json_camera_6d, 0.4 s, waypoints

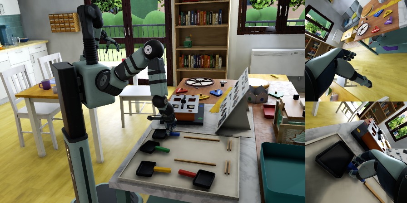R 87 164 1340, 5 93 36, 28 -36 89, 14, tips 13 24 105, 20 50 105, 5 51 105, -9 34 55. L -299 -375 1904, 5 93 36, -86 23 -46, 81, tips 13 10 103, 18 -89 104, 3 -89 105, -11 -90 102. Base. Camera 1518, -5 -93 -36
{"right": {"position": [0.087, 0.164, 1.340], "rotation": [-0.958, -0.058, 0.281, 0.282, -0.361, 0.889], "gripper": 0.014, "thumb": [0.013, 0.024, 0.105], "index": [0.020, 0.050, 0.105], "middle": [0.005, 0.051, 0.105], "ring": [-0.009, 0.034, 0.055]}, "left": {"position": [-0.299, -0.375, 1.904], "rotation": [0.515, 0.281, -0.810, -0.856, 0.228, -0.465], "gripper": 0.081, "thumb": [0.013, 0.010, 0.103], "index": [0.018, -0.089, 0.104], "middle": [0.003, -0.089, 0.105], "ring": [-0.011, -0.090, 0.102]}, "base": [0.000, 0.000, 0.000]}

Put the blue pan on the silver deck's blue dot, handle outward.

{"right": {"position": [0.087, 0.160, 1.339], "rotation": [-0.958, -0.058, 0.281, 0.283, -0.362, 0.888], "gripper": 0.000, "thumb": [0.015, 0.044, 0.097], "index": [0.018, 0.041, 0.102], "middle": [0.005, 0.041, 0.101], "ring": [-0.009, 0.034, 0.051]}, "left": {"position": [-0.299, -0.375, 1.904], "rotation": [0.515, 0.281, -0.810, -0.856, 0.229, -0.464], "gripper": 0.081, "thumb": [0.013, 0.010, 0.103], "index": [0.018, -0.089, 0.104], "middle": [0.003, -0.089, 0.105], "ring": [-0.011, -0.090, 0.102]}, "base": [0.000, 0.000, 0.000]}
